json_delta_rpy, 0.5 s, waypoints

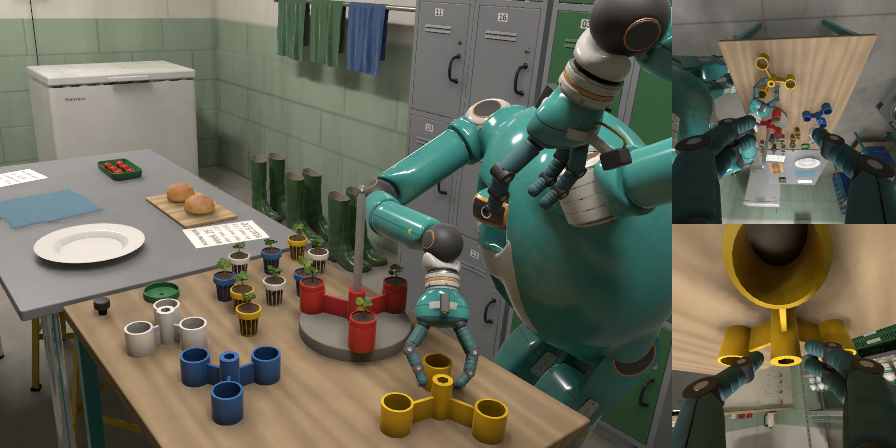R 313 291 69, 12 63 -77, -98 19 1, 44, tips 0 -31 146, 12 30 147, -12 30 147. L 298 464 441, 18 -40 -90, 91 42 0, 61, tips 0 40 146, 12 -38 147, -12 -39 147. Base. Camera 616 1172 675, -13 -93 -35, -99 12 3

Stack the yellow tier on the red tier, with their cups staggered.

{"right": {"position": {"x": -0.1, "y": -0.1, "z": -5.6}, "grip": 0.25, "thumb": {"thumb_x": 0.0, "thumb_y": 6.7, "thumb_z": 0.3}, "index": {"index_x": 0.0, "index_y": -6.6, "index_z": -0.6}, "middle": {"middle_x": 0.0, "middle_y": -6.5, "middle_z": -0.6}}, "left": {"position": {"x": 0.1, "y": 0.0, "z": 0.2}, "thumb": {"thumb_x": 0.0, "thumb_y": 0.6, "thumb_z": 0.0}, "index": {"index_x": 0.0, "index_y": -0.2, "index_z": 0.0}, "middle": {"middle_x": 0.0, "middle_y": -0.8, "middle_z": 0.0}}, "base": {"forward": 0.0, "left": -0.2, "turn_left": 0.0}}
